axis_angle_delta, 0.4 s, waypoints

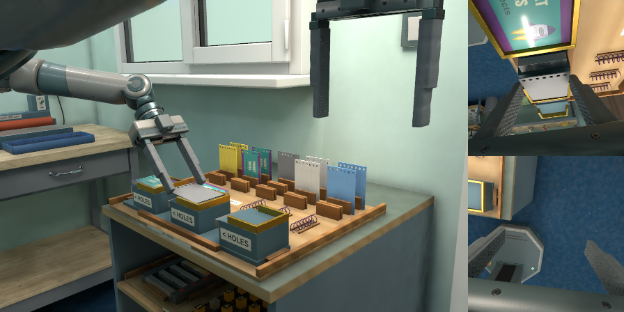R 529 -233 290, 0 0 -100, 0 -100 0, 128. L 560 211 98, -1 -67 -75, 100 -1 0, 74. Base. Camera 42 -500 360, 67 71 -23, 72 -69 -3

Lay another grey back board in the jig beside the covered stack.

right position: 0.0 0.0 0.0
left position: 0.0 -0.8 -1.0; rotation: 0.80 0.00 0.59 0.1; gripper: 7.2
base: 0.0 0.0 0.0
